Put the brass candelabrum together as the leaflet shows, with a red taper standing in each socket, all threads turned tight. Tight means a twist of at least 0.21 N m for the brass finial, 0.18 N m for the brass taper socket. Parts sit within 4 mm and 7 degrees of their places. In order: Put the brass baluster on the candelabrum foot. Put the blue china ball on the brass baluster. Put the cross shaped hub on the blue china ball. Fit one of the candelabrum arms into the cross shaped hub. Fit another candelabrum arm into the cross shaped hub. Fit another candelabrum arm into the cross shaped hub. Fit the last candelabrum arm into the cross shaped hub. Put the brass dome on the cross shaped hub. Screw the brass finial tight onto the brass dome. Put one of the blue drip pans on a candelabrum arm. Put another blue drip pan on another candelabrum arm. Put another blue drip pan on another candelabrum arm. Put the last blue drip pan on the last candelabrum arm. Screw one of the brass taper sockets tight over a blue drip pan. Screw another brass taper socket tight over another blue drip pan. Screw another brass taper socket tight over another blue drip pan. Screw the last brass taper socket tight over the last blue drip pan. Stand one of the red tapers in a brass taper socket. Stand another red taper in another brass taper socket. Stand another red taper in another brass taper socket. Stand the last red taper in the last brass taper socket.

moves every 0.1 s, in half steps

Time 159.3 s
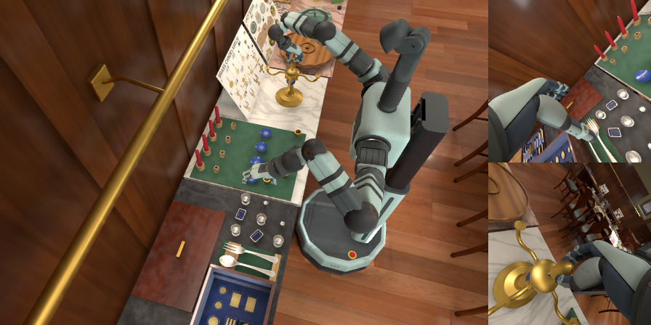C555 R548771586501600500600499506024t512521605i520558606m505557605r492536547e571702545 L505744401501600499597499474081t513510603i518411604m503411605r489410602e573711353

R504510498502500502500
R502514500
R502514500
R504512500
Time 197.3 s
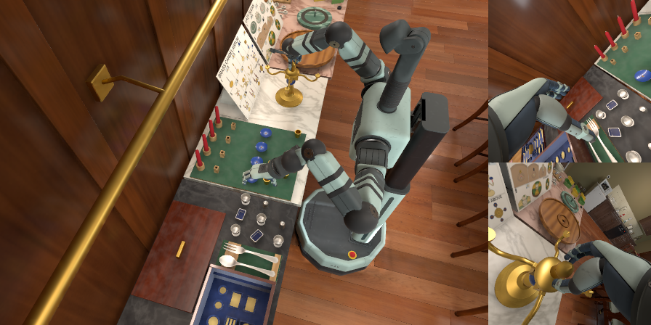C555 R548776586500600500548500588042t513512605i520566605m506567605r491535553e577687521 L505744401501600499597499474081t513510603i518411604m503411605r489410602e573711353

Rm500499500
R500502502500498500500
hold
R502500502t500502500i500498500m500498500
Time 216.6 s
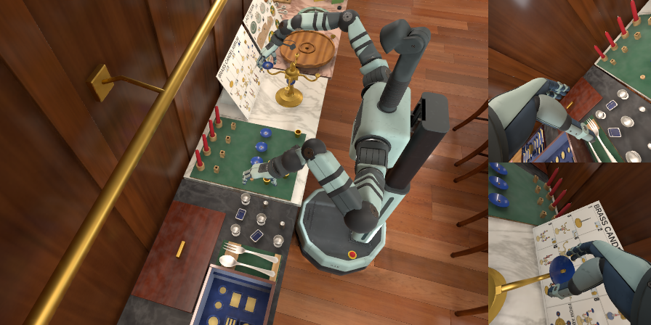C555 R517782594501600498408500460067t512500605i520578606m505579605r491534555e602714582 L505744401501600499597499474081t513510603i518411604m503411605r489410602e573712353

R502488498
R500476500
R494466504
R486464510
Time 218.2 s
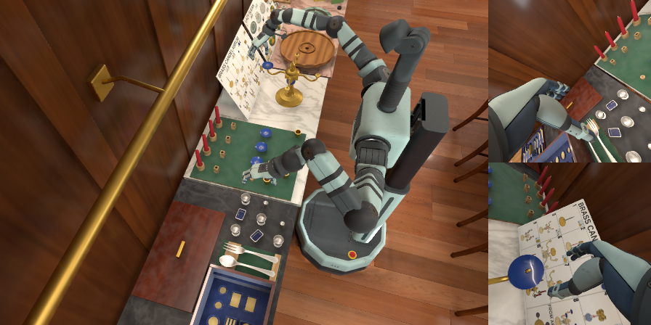C555 R507774601501600497408500460067t512500605i520578606m505579605r491534555e590716576 L504745401501600499596499474081t513510603i518411604m503411605r489410602e573712353

B468500482
B458500476
B456500475
B462500479
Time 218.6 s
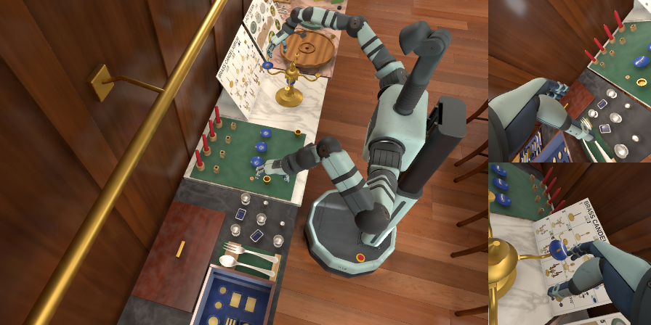C555 R533772604500600497406499466067t512500605i520578606m505579605r491534555e614716574 L518744405500600499595500467081t513510603i518411604m503411605r489410602e582712352

B477500487
hold
hold
hold
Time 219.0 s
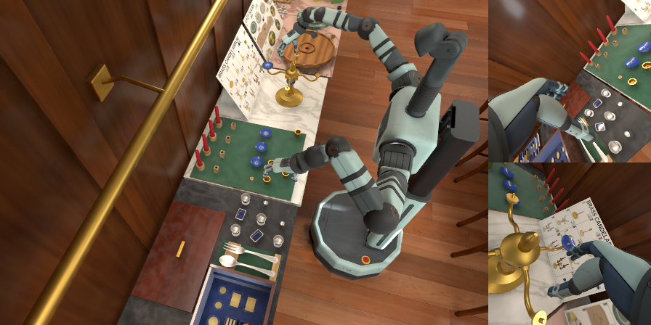C555 R541773604501600497405500468067t512500605i520578606m505579605r491534555e621717572 L521745406501600499594499465081t513510603i518411604m503411605r489410602e584711352

hold
hold
hold
hold
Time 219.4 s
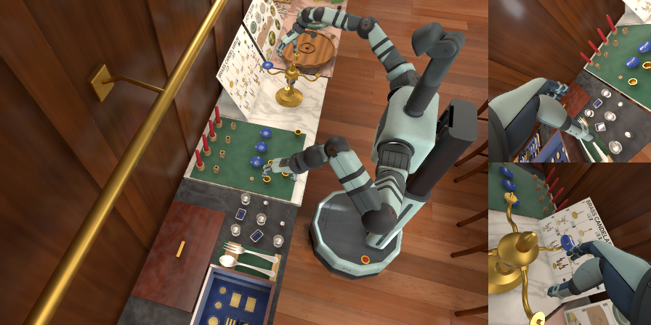C555 R541773605500600497405500468067t512500605i520578606m505579605r491534555e621716573 L522744406501600499594499465081t513510603i518411604m503411605r489410602e585712352

hold
hold
hold
hold
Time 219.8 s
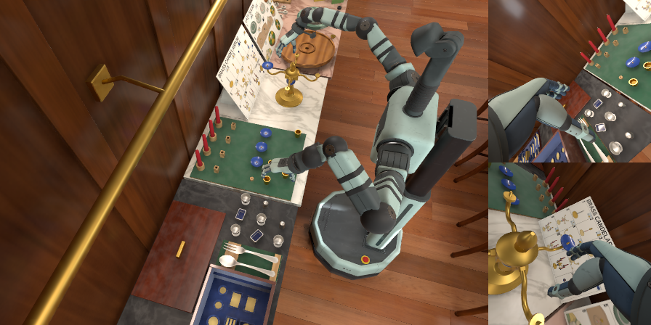C555 R540774605501600497405500468067t512500605i520578606m505579605r491534555e621716573 L521745406501600499594499465081t513510603i518411604m503411605r489410602e585711352

hold
hold
hold
R480502478500502500500
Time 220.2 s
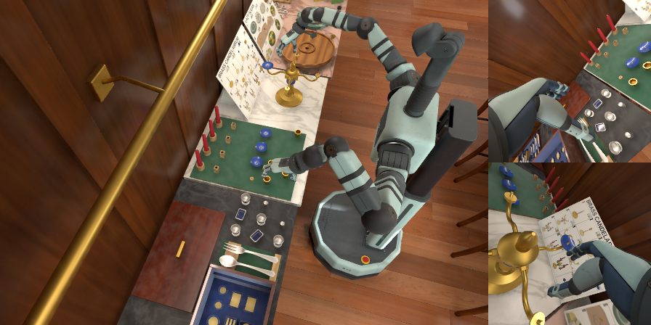C555 R541773605501600497405500468067t512500605i520578606m505579605r491534555e621716573 L521744406501600499594499465081t513510603i518411604m503411605r489410602e585712352

R456504454500504500500
R437508426502508500500
R427512405502510502500
R431516393500510502500
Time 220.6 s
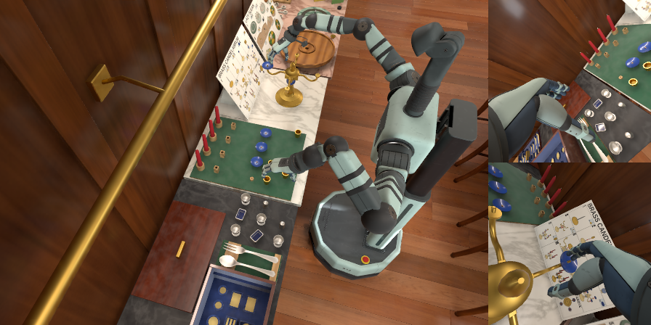C555 R528776590500600498404500473067t512500605i520578606m505579605r491534555e615715569 L521744406501600499594499465081t513510603i518411604m503411605r489410602e585711352

R439520388500510502500
R449524384502510502500
R457528382502510502500
R467534380500510502500e468506474
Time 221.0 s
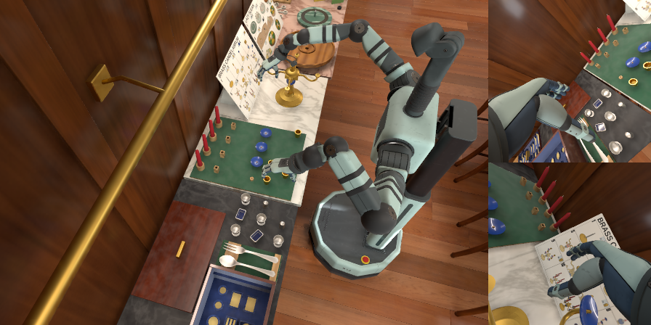C555 R516781564499600498402499481067t512500605i520578606m505579605r491534555e609712562 L521744406501600499594499465081t513510603i518411604m503411605r489410602e585712352

R475540380500510502500e466510472
R485546382500510502500e464512470
R493552384500510502500
R503564390500508500500
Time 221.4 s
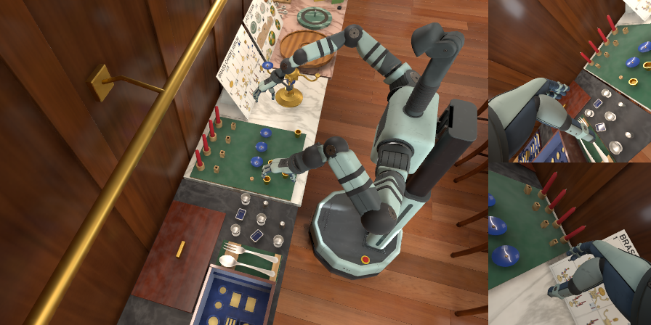C555 R512792538498600498401498489067t512500605i520578606m505579605r491534555e602715556 L521744406501600499594499465081t513510603i518411604m503411605r489410602e585711352

R509574398500506500500
R511584416500506502500
R514588438500506502500
R512574466
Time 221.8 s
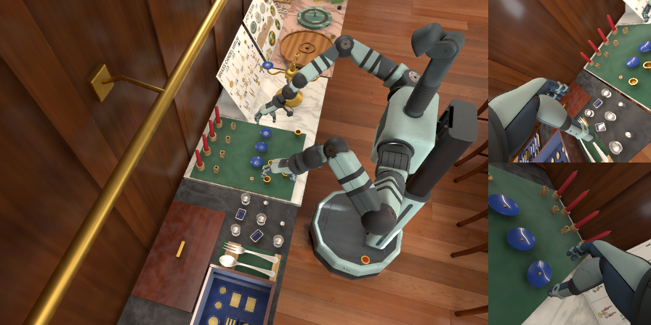C555 R515810519498600498400498494067t512500605i520578606m505579605r491534555e594722549 L521745406501600499594499465081t513510603i518411604m503411605r489410602e585711352

R506552488
R504526498
hold
hold
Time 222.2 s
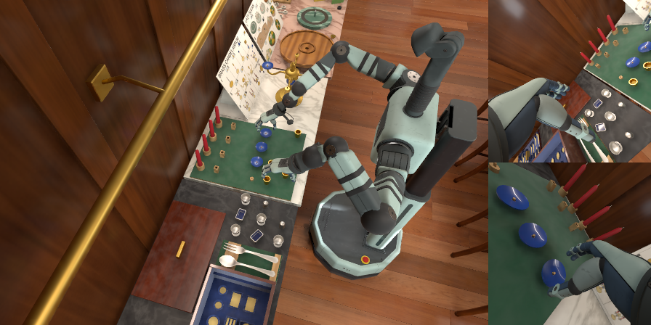C555 R515817517498600498400498494067t512500605i520578606m505579605r491534555e592727547 L521744406501600499594499465081t513510603i518411604m503411605r489410602e585711352

hold
hold
hold
R502498504
hold
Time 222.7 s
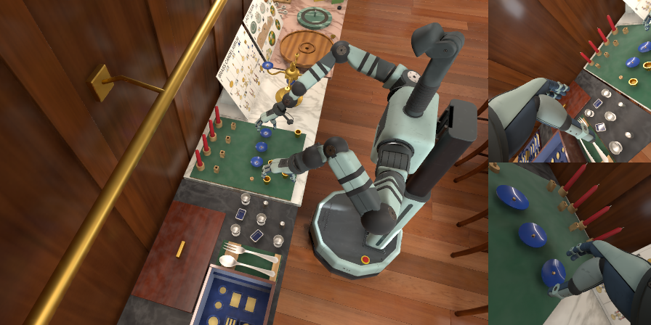C555 R515817517498600498400498494067t512500605i520578606m505579605r491534555e592727547 L521744406501600499594499465081t513510603i518411604m503411605r489410602e585711352

hold
R502498502
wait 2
R502516502
R502534502
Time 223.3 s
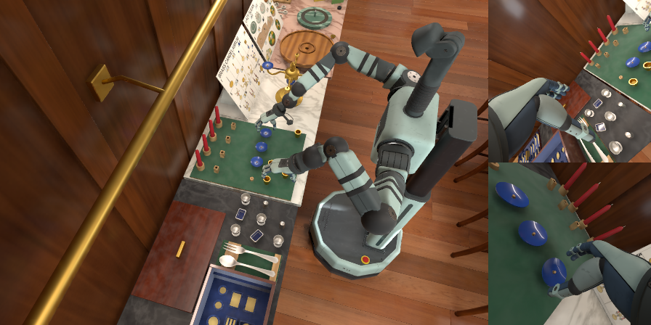C555 R515819517498600498400498494067t512500605i520578606m505579605r491534555e592727547 L521744406501600499594499465081t513510603i518411604m503411605r489410602e585711352

R502534500e492532496
R502524500e494526498
R502512502e496516498
hold
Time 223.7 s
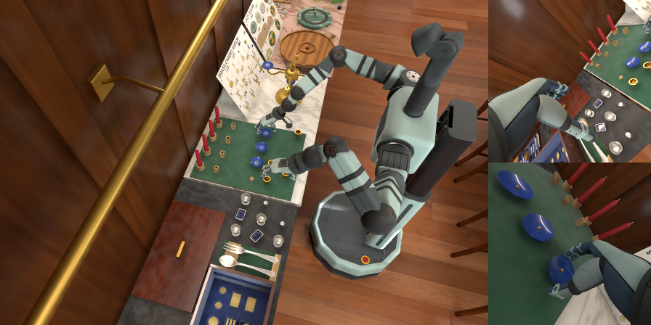C555 R515824517498600498400498494067t512500605i520578606m505579605r491534555e591732547 L521745406501600499594499465081t513510603i518411604m503411605r489410602e585711352

hold
hold
R502502500502500500500m500498500
R502504498t501503500i500496500m500495500
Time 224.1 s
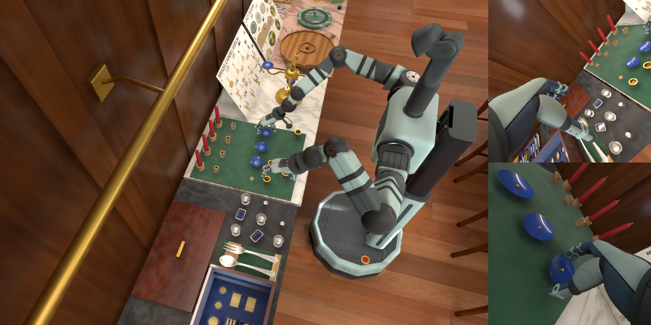C555 R515824517498600499400498494066t512500605i520578606m505578605r491534555e590732547 L521744406501600499594499465081t513510603i518411604m503411605r489410602e585712352

Rt501507500i500493500
R502498502500500502500t500509500i500496500m500495500
R502498502t500503500i500497500m500495500
Rt500499500i500501500m500499500
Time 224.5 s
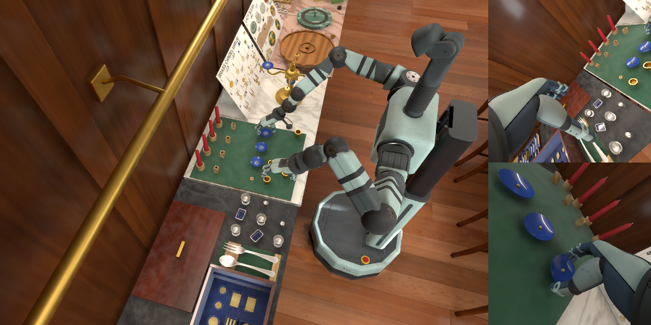C555 R515825517497600499400497494055t513505605i520573606m505572605r491534555e590733547 L521744406501600499594499465081t513510603i518411604m503411605r489410602e585712352

Rt500501500i500499500r500500499
Rr500500498
Rm500499500
Rt500502500i500499500r500500498
Rr500500498
Rt500503500m500499500
Ri500499500
Rm500498500
hold
hold
Ri500498500
hold
hold
Rt500503500
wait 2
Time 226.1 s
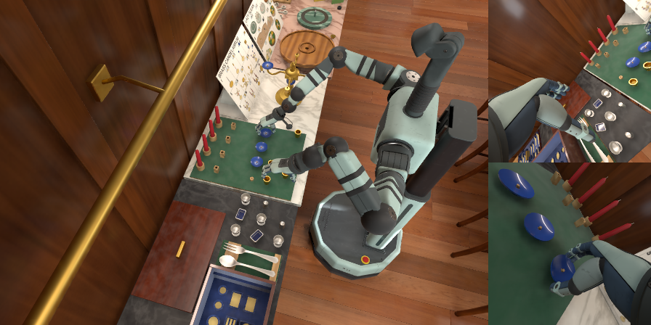C555 R515825517497600499400497494053t513506605i520571606m505571605r491534552e590733547 L521744406501600499594499465081t513510603i518411604m503411605r489410602e585712352

R502484500
R502466504
R502438520
R502418540
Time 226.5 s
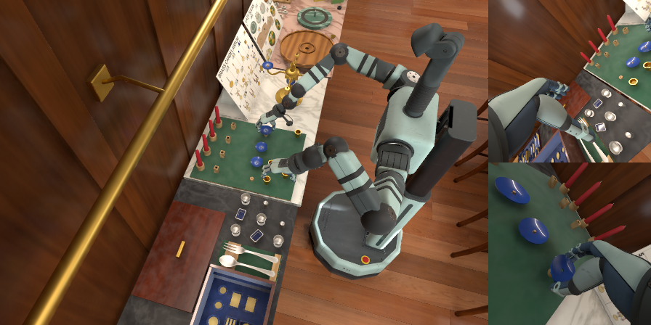C555 R515818519497600499400497494053t513506605i520571606m505571605r491534552e592727548 L521745406501600499594499465081t513510603i518411604m503411605r489410602e585712352

R502410564
R507412584
R511416594e544464542
R515422600
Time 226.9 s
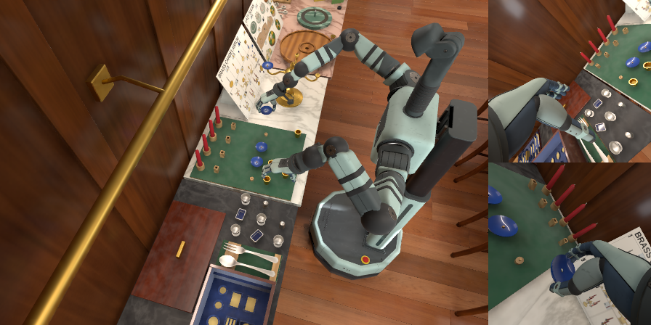C555 R515798536497600500400497494053t513506605i520571606m505571605r491534552e601717556 L521744406501600499594499465081t513510603i518411604m503411605r489410602e585711352

R519428602
R525430602
R531434602
R535438604
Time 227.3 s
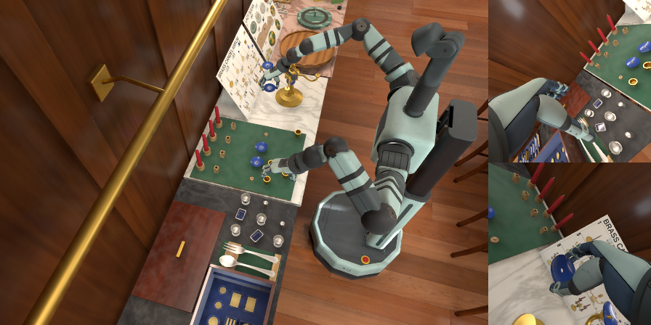C555 R519783558497600500400497494053t513506605i520571606m505571605r491534552e612710564 L521745406501600499594499465081t513510603i518411604m503411605r489410602e585712352

R541442606
R547446606
R553450604500500498500
R559454602
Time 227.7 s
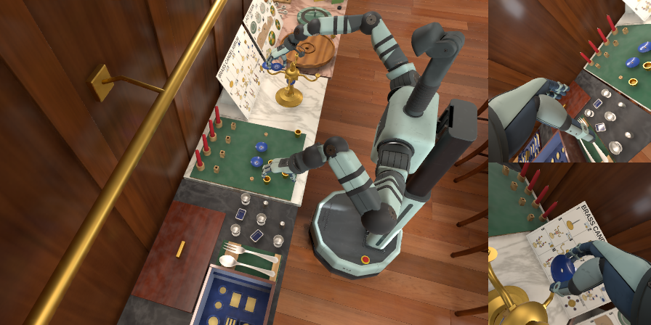C555 R528771582497600500400497494053t513506605i520571606m505571605r491534552e622707569 L521744406501600499594499465081t513510603i518411604m503411605r489410602e585712352

R565462600e538504520
R571472597
R579486595
R581500589
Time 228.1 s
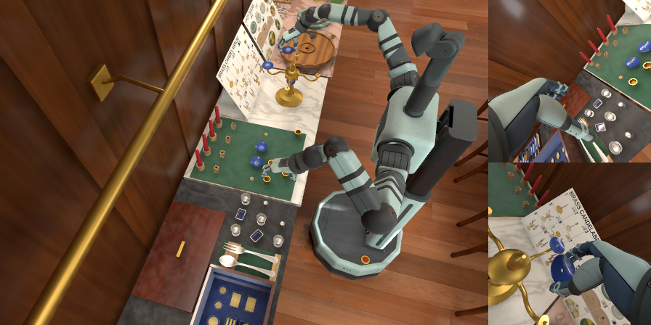C555 R543765604498600500400498494053t513506605i520571606m505571605r491534552e631708574 L521744406501600499594499465081t513510603i518411604m503411605r489410602e585712352

R575528575
R562550556
R538554530
R516542510
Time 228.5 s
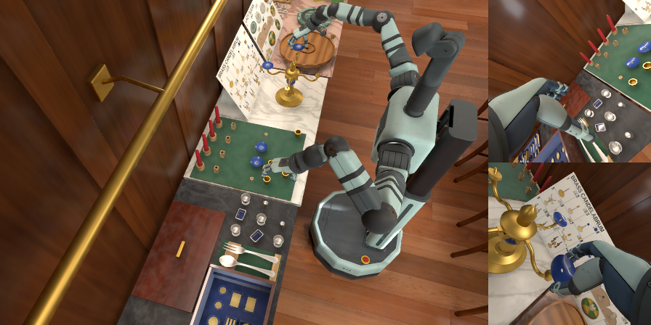C555 R556774617498600500400498494053t513506605i520571606m505571605r491534552e638713578 L521744406501600499594499465081t513510603i518411604m503411605r489410602e585712352

R504522500
hold
hold
hold
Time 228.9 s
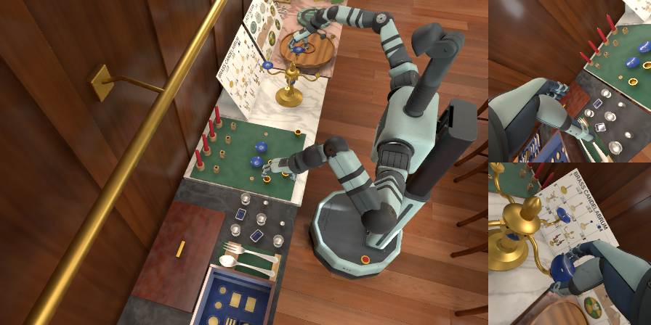C555 R556777617498600500400498494053t513506605i520571606m505571605r491534552e638715579 L521744406501600499594499465081t513510603i518411604m503411605r489410602e585712352

hold
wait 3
R502498496
hold
hold
